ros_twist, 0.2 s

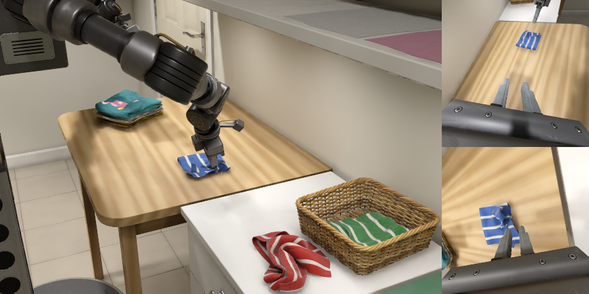R 479 -256 71, 26 41 -88, -4 -90 -43, 16. L 426 213 257, 33 -61 -72, -94 -12 -33, 26. Camera -36 -1467 691, 37 83 -40, 91 -42 -2

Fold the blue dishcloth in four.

right_twist: {linear: {x: 0.030, y: 0.055, z: 0.030}, angular: {x: -0.21, y: 0.01, z: -0.03}}
right_gripper: {position: 0.011}
left_twist: {linear: {x: 0.000, y: 0.000, z: 0.000}, angular: {x: 0.00, y: 0.00, z: 0.00}}
left_gripper: {position: 0.026}
